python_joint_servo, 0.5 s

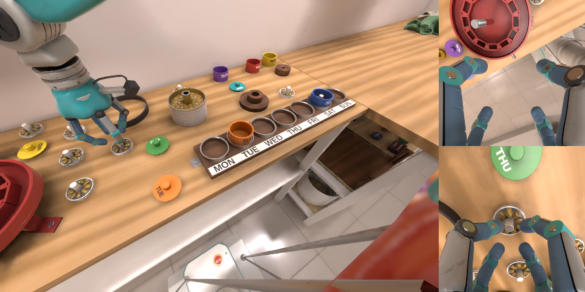R joints 78 -1 -89 46 87 -70 -50, 469 54 53, -1 1 -100, -38 92 1, 29, tips 0 -21 123, 22 0 123, 0 21 123, -22 0 123. L joints 105 82 -104 137 -80 68 -5, 314 277 266, 0 -1 -100, 25 -97 0, 76, tips 0 45 123, 45 0 123, 0 -45 123, -45 0 123. Torso joints 586. Base. Head -30 52. Camera 142 -37 313, 54 -31 -79, -50 -87 0
right.servo_j([1.365, -0.019, -1.551, 0.801, 1.518, -1.222, -0.870])
right.gripper.move(0.029)
right.move_thumb(0.000, -0.021, 0.123)
right.move_index(0.022, 0.000, 0.123)
right.move_middle(0.000, 0.021, 0.123)
right.move_ring(-0.022, 0.000, 0.123)
left.servo_j([1.831, 1.427, -1.816, 2.395, -1.401, 1.194, -0.085])
left.gripper.move(0.076)
left.move_thumb(0.000, 0.045, 0.123)
left.move_index(0.045, 0.000, 0.123)
left.move_middle(0.000, -0.045, 0.123)
left.move_ring(-0.045, 0.000, 0.123)
torso.move(0.586)
base.move(0.000, 0.000, 0.000)
head.move(-0.519, 0.902)

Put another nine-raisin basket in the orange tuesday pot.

right.servo_j([1.347, -0.052, -1.551, 0.731, 1.515, -1.213, -0.910])
right.gripper.move(0.022)
right.move_thumb(0.000, -0.017, 0.123)
right.move_index(0.017, 0.000, 0.123)
right.move_middle(0.000, 0.017, 0.123)
right.move_ring(-0.018, 0.000, 0.123)
left.servo_j([1.830, 1.428, -1.816, 2.395, -1.401, 1.194, -0.086])
left.move_index(0.044, 0.000, 0.123)
left.move_middle(0.000, -0.044, 0.123)
left.move_ring(-0.044, 0.000, 0.123)
